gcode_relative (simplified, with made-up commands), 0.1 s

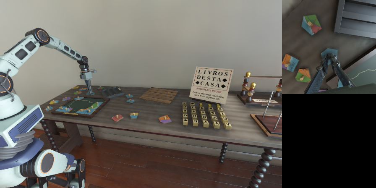R 610 -202 33, 0 0 -100, -70 -72 0, 11. Base. Camera -556 -602 488, 91 -5 -42, -9 -99 -7

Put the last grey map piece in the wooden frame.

G91 G1 X0.0 Y0.0 Z6.4 A0.0 B0.0 C0.0 S6.9
